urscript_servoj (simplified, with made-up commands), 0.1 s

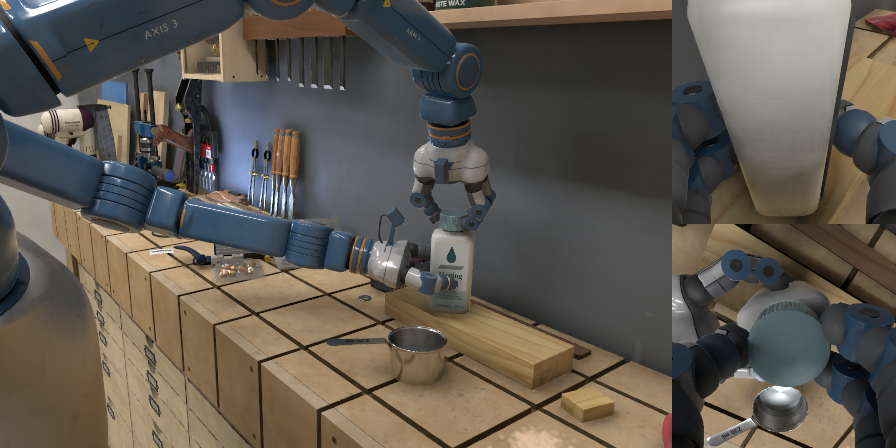R joints 1 58 -8 58 -9 50 67, 676 -215 196, 25 9 -96, 35 -94 0, 32, tips 0 -27 115, 16 27 117, -14 27 116. L joints 16 118 79 52 -18 7 -15, 673 -206 94, 58 -80 -16, -81 -59 0, 37, tips 0 29 115, 16 -30 117, -15 -30 117. Torso joints 340. Camera -39 -761 422, 64 72 -27, 75 -66 0
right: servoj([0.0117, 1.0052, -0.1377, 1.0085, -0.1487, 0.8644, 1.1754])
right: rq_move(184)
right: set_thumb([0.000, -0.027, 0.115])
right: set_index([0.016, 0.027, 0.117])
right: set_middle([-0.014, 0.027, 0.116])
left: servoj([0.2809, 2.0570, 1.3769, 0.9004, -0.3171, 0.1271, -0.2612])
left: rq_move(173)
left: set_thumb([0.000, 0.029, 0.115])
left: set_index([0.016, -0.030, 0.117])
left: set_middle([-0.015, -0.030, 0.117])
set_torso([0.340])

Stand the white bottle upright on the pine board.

right: servoj([-0.0712, 1.0151, -0.2580, 1.0345, -0.1199, 0.8276, 1.4924])
right: rq_move(218)
right: set_thumb([0.000, -0.009, 0.106])
right: set_index([0.009, 0.009, 0.108])
right: set_middle([-0.009, 0.009, 0.107])
left: servoj([0.2798, 2.0572, 1.3780, 0.8982, -0.3170, 0.1276, -0.2613])
left: rq_move(206)
left: set_thumb([0.000, 0.009, 0.105])
left: set_index([0.016, -0.011, 0.108])
left: set_middle([-0.015, -0.011, 0.109])
